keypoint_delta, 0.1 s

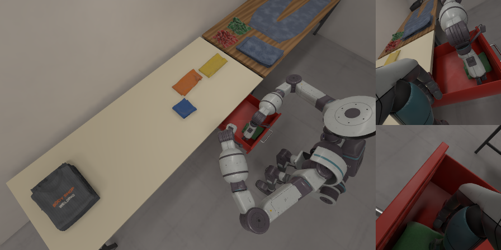R 558 1518 628, 24 94 25, -64 34 -69, 23, tips 22 36 153, 30 80 155, 6 80 154. L 313 1243 503, 0 100 -1, -42 0 -91, 44, tips 21 -26 153, 30 -90 154, 6 -90 154. Base. Camera 2178, 2 90 43, 100 -2 0

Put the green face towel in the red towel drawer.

R500487500512493513488507487t500486500i500506500m500506500 L500500500498500496502500504t500500500i500500500m500500500 B500500500
